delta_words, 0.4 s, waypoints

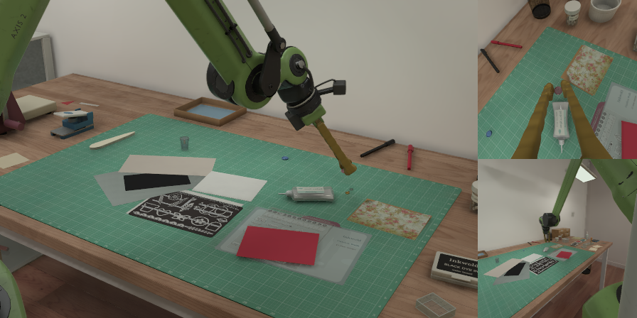R 225 509 1118, 56 82 10, 16 0 -99, 16. Camera 593, 0 41 91, 100 0 0

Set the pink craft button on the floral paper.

R right 63 down 12 near 69 ccw 4 tipright 1 close 2
